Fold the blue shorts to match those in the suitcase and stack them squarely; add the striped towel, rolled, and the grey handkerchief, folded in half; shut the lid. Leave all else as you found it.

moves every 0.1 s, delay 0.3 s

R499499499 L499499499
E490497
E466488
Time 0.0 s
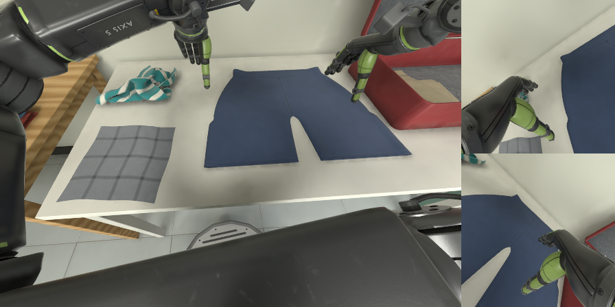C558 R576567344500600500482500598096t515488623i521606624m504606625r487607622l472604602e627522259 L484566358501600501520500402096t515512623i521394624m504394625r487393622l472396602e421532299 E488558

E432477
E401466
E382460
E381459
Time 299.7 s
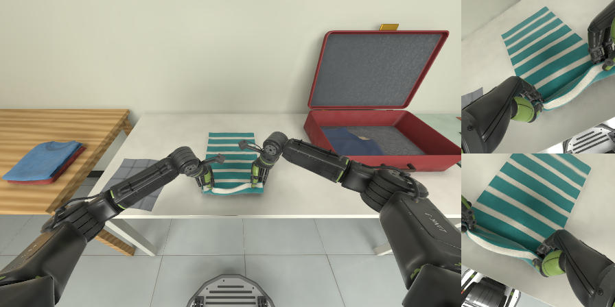C546 R526644343481583447501554584002t514541623i517559625m503556625r487552621l472554609e593584297 L481644341519592466499466406000t515455622i522442626m504443625r488449622l472447609e412601288 E500546

R500500505493500500500 L500501509488500501500
R501501505494500500500r500499500 L500501509488500500500
R500501506494500500500l500499500 L500501509488500500500
R500501507493500500500 L500502509488500500500
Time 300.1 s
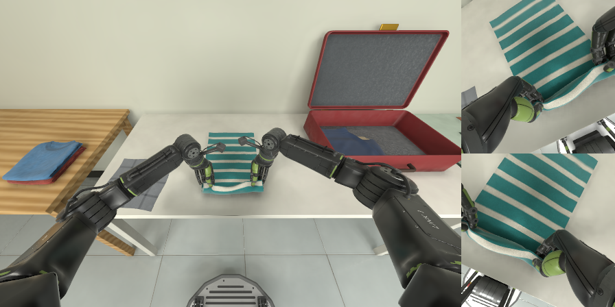C546 R526644345481577439500562578002t514541623i517559625m503556625r487552621l472554609e588584300 L481644344518584449499449414000t515455622i522442626m504443625r488449622l472447609e419598294 E500546

R500502507493500500500 L500502509489500500500
R500504507494500499500 L500504509490500501500
R499506507494500499500 L500505508492500501500
R499507506495500500500 L500506507494500500500
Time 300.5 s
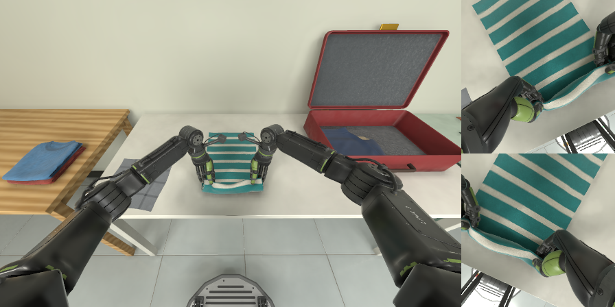C546 R526645348480571433500569573002t514541623i517559625m503556625r487551621l472553609e583584302 L481645347519575436499435424000t515455622i522442626m504443625r488449622l472447609e426595298 E500546

R500506505496500500500 L499507506495500500500
R500503502 L500504503497500500500
R500501500499500500500
hold
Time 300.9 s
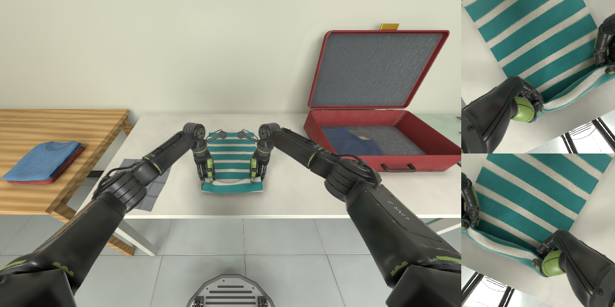C546 R525648351481564426500576565002t514541623i517559625m503556625r487551621l472553609e572584305 L481648351519565426499425434000t515455622i522443626m504443625r488449622l472447609e438591303 E500546

hold
hold
hold
R500498498
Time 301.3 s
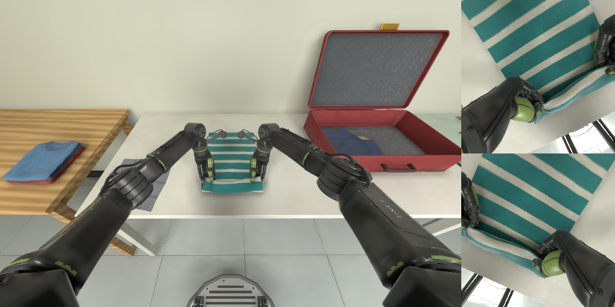C546 R526649352481563425500577564002t514541623i517559625m503556625r487551621l472553609e570584305 L481648352519563425499424436000t515455622i522443626m504443625r488449622l472447609e439590304 E500546

L500498498
R500498498
hold
hold
R500500502503500500500 L499500502502500500500
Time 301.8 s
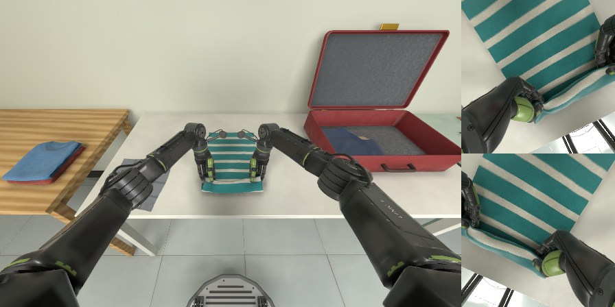C546 R526649352481563425500577564002t514541623i517559625m503556625r487551621l472553609e571584305 L481648351518563425499424435000t515455622i522443626m504443625r488449622l472447609e438590303 E500546

R500501505506500500500 L499501505505500500500m501510496
R501501504507500500500t504524489i503482494m501492497r500501500l500502500 L499501505507500500500t504480490i498516493m500508497r500499500l500499500
R500501503509500500500t502507498i503491498m501498499r500505500l500506500 L500500504509500500500t501497499i499506497m500502499r500495500l500495500
R500500502510501500500t500496501i503499500m501502500r500508500l501507500 L500499502510500500500t501508502i499500499m500499500r500492500l500494500
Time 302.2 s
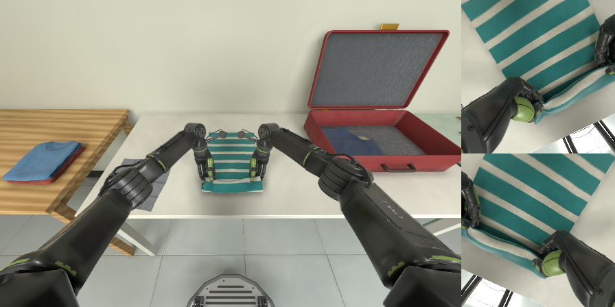C546 R525649353481565427500575566002t514541623i517559625m503556625r487551621l472553609e571584305 L481649353519565426499425434000t515455622i522443626m504443625r488449622l472447609e438590303 E500546

R500499501511501500500t500493501i502502500m500505500r500508500l500507500 L500499501510500500500t501512502i499497499m501496500r500492500l501493500
R500498501511500500500t499493501l500505500e517498496 L500499501511500500500t501512502l500494500e485503495
R500497501511500500500t499492501i501504500m500505500r500505500l500505500 L500498501512500500500t500509501i500495500m500495500r500495500l500494500
R500497502512500500500t500496500m500502500 L500498501512500499500t500503500i500497500m500497500r500497500
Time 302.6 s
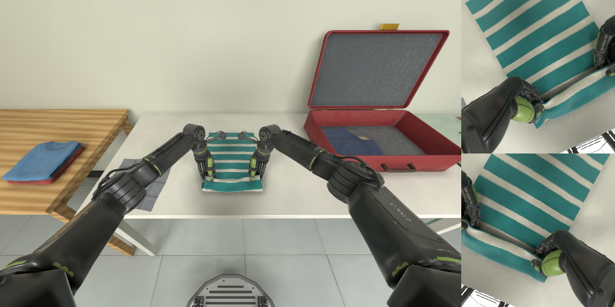C546 R526650355480576438501563577008t515536624i520559626m504559625r487559621l472560609e579585303 L481649355518576437499436423006t515462623i521441625m504441625r488442622l472441609e432593301 E500546

R500498501513500500500t500497500i500504500m500503500r500504500l500504500 L500499501512500499500t500503500i500496500m500496500r500496500l500496500
R500498501513500500500l500503500 L500498501513500500500t500501500l500497500
R500498501513500500500t500496500i500504500m500504500r500504500l500505500 L500498501513499500500t500504500i500496500m500496500r500495500l500495500
R500498501513500500500t500497500 L500497501512500499500
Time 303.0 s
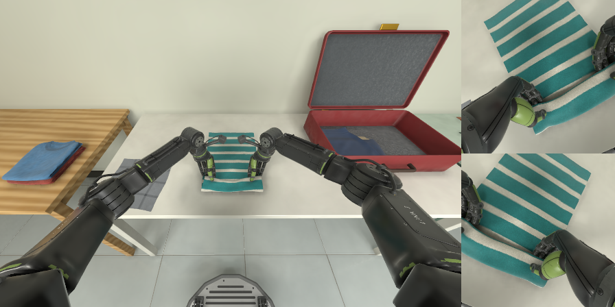C546 R526650357481586453501548588019t515530625i521563626m504563625r487564621l472565609e586584300 L481650357518586452499451413019t515470624i521436625m504436625r488437622l472435609e425595298 E500546

R500497501512500501500t500496500i500504500m500504500r500504500l500504500 L500497501512500499500t500505500i500496500m500496500r500495500l500496500
R500496501511500501500t500497500m500503500l500503500 L500497502511500500500r500497500l500497500
R499496501510500500500 L501497501510500500500
R500498500506500500500m500501500 L500497500506500500500
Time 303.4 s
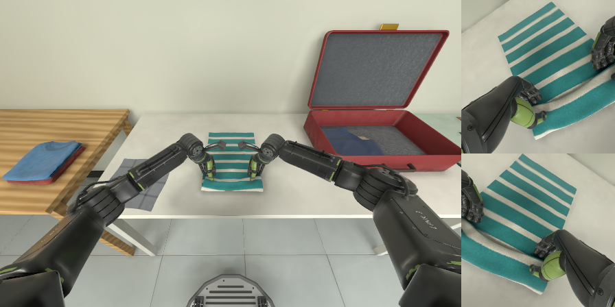C546 R526650358481593468501533594025t515526625i521567626m504567625r487568621l472570609e590585298 L481649359519593467499467406026t515474624i521433625m504433625r487432622l472430609e421597295 E500546

hold
hold
hold
hold
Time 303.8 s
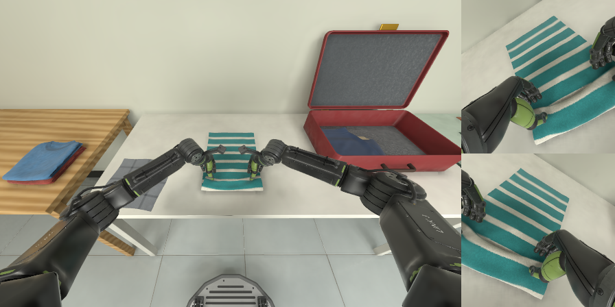C546 R526649359481596479500522598030t515524625i521569626m504570625r487570621l472572609e594586296 L481649360519596478499478402031t515476624i521430625m504430625r487429622l472428609e417599292 E500546

R500492497504501500500t500497500i500503500m500503500r500503500l500503500 L500492498504500500500t500502500i500497500m500497500r500498500l500498500
R500485495508501500500t500495500i500505500m500505500r500505500l500505500 L500486496509500500500t500505500i500495500m500495500r500495500l500495500
R500484494510500499500 L500484493510499499500r500496500
R499486492510500499500t501496500i500504500m500504500r500504500l500504500e510497495 L500486492510499499500t500504500i500496500m500496500r500496500l500496500
R500488491510500500500 L500488492511500500500
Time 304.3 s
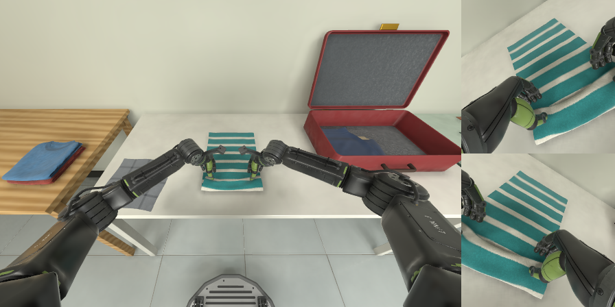C546 R526647359480597483501518598034t515522625i521571626m504571625r487572621l472574609e595586295 L481647359519597482499482402034t515477624i521429625m504428625r487428622l472426609e417599291 E500546

R500489490512500500500t500497500i500503500m500503500r501503500l500502500 L500490490512500500500t500503500i500498500m500498500r500497500l500498500
R500490487513500500500 L500490487513500500500
R500490483514500500500t500497500i500502500m500502500r500503500l500502500 L500491483514500500500t500503500i500498500m500498500r500498500l500498500
R500492481514500500500r500502500 L500493481514500500500e487507483
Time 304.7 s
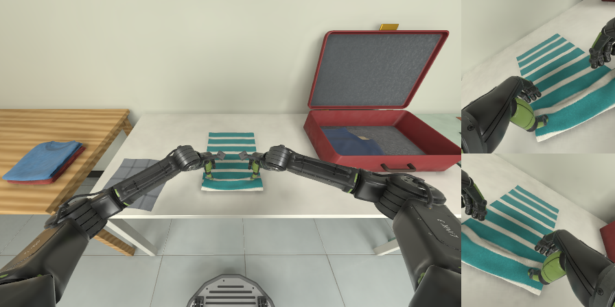C546 R526641356482598501501500600044t515518625i521576626m504577625r487577621l472579609e601585291 L481641357519598501500501400044t515482624i521424625m504423625r487423622l472421609e410601286 E500546

R500495481515500500500t500497500i500503500m500503500r500503500l500504500 L500495480514500500500t500503500i500496500m500497500r500497500l501496500e488507481
R499498482515500500500 L500498482515500500500e491510479
R500500483515500500500t500496500i500504500m500504500r500503500l501504500 L500500484515500500500t500504500i500496500m500496500r500496500l500496500
R500501484514500500500t500497500 L500501484514500499500l500498500
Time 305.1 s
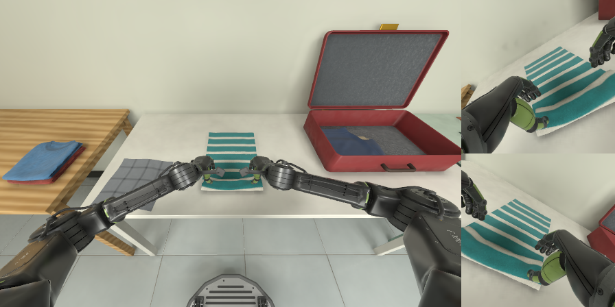C546 R526638350482596522501478597049t515515625i521579626m504579625r488580621l472582609e606590285 L481638350519596522499522402049t515485624i521421625m504421625r487421622l472418609e405604279 E500546

R500500486513500500500e503511488 L500500485513500499500
R500500491508500500500r500501500 L500500491508500500500
R500500497503500500500
L500499500
